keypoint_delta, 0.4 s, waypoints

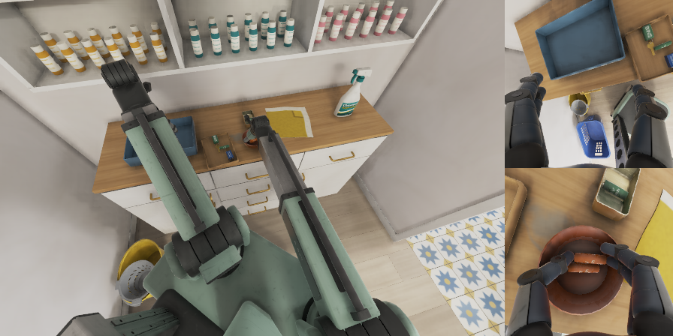R 4 717 660, -11 83 54, 79 -26 56, 43, tips 0 -31 146, 12 25 145, -12 33 147. L -354 478 492, -20 93 31, 97 24 -9, 126, tips 0 75 145, 12 -74 147, -12 -74 147. Camera 747, 0 84 54, 100 0 0

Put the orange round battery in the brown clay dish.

R501481493491504494509498507t500493500i500505500m500508500 L499500500502499500501501500
